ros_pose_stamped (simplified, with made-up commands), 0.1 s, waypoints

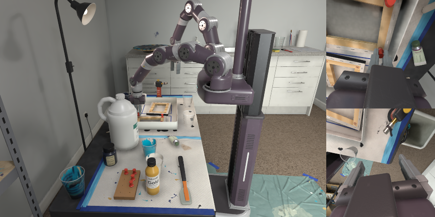R 321 -439 240, 1 -1 -100, 52 -86 1, 94. L 523 -52 49, 1 0 -100, 99 10 1, 13. Base. Camera 151 1191 648, 15 -90 -41, -99 -15 -2
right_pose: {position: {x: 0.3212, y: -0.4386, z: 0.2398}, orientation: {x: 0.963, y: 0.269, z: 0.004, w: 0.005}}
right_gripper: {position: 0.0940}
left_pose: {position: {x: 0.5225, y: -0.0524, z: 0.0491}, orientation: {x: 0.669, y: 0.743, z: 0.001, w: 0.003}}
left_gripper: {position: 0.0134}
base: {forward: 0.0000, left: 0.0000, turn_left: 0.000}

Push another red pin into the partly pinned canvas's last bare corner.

right_pose: {position: {x: 0.3216, y: -0.4387, z: 0.2392}, orientation: {x: 0.964, y: 0.265, z: 0.004, w: 0.002}}
left_pose: {position: {x: 0.5220, y: -0.0521, z: 0.0376}, orientation: {x: 0.667, y: 0.745, z: 0.000, w: 0.003}}
left_gripper: {position: 0.0004}
base: {forward: -0.0001, left: 0.0003, turn_left: 0.000}
